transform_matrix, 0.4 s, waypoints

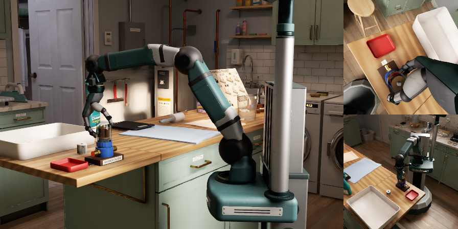R 540 -118 125, -57 16 -80, 77 -22 -60, 68, tips 16 5 125, 21 87 125, 3 88 125. Base. Camera 187 1521 425, 6 -99 -15, -100 -6 0
matrix: 0.273 0.773 -0.573 0.540 0.962 -0.219 0.162 -0.118 0.000 -0.596 -0.803 0.125; gripper: 0.068; thumb: 0.016 0.005 0.125; index: 0.021 0.087 0.125; middle: 0.003 0.088 0.125
base: 0.000 0.000 0.000

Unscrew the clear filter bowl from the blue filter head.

matrix: -0.573 0.653 -0.495 0.539 0.819 0.457 -0.346 -0.116 0.000 -0.604 -0.797 0.123; gripper: 0.052; thumb: 0.017 0.042 0.119; index: 0.020 0.064 0.123; middle: 0.004 0.074 0.123
